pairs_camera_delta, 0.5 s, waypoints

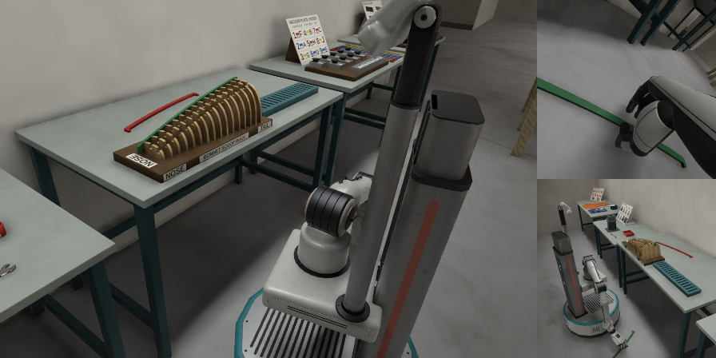R 348 492 1849, -6 84 55, 11 -54 84, 13, tips 24 42 155, 25 92 157, 9 62 105, -14 57 94, -30 56 85. Base. Camera 1381, 6 -86 -51

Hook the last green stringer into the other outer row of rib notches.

position x=-1 y=+28 z=+20 rotation rx=-0.3 ry=+0.8 rz=-0.3 thumb thumb_x=+0 thumb_y=+0 thumb_z=+0 index index_x=+0 index_y=+0 index_z=+0 middle middle_x=-1 middle_y=+0 middle_z=+0 ring ring_x=+0 ring_y=+0 ring_z=-1 little little_x=+0 little_y=+0 little_z=-1
